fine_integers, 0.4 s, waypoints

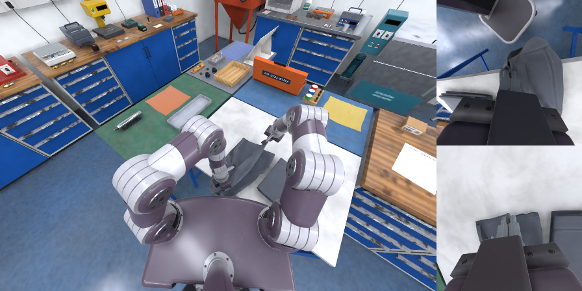R 564 -295 953, 34 -8 -94, -56 -82 -13, 6. L 254 -21 907, -13 -16 -98, 86 47 -19, 3. Base. Camera 13 2 1691, 55 3 -84, 5 -100 0
56443,-29453,95257,-29190,9368,-5598,626,25362,-2117,90743,-15754,-26677,3207,301,0,0,0

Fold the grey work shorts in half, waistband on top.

54813,-31163,91444,-28191,9039,-5403,708,24765,-2501,89594,-20416,-23708,3313,0,-62,-75,-3
